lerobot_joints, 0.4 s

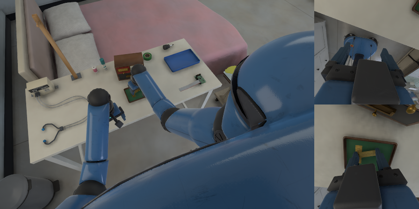R joints 5 24 65 4 -75 -12, 632 -247 20, 26 4 -97, 11 -99 -1, 51. L joints -33 18 94 0 -112 33, 458 -34 118, 0 0 -100, 0 -100 0, 94. Torso joints 708. Camera 83 -35 837, 41 -28 -87, -56 -83 0
{"right_j1.pos": 4.8, "right_j2.pos": 23.9, "right_j3.pos": 65.4, "right_j4.pos": 3.6, "right_j5.pos": -74.7, "right_j6.pos": -11.7, "right_grip.pos": 55, "left_j1.pos": -33.4, "left_j2.pos": 17.8, "left_j3.pos": 93.9, "left_j4.pos": 0.0, "left_j5.pos": -111.7, "left_j6.pos": 33.4, "left_grip.pos": 100, "t1.pos": 707.6}

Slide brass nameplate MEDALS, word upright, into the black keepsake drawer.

{"right_j1.pos": 4.8, "right_j2.pos": 23.7, "right_j3.pos": 65.6, "right_j4.pos": 3.5, "right_j5.pos": -74.5, "right_j6.pos": -11.7, "right_grip.pos": 54, "left_j1.pos": -33.4, "left_j2.pos": 17.9, "left_j3.pos": 93.8, "left_j4.pos": 0.0, "left_j5.pos": -111.7, "left_j6.pos": 33.5, "left_grip.pos": 100, "t1.pos": 707.1}
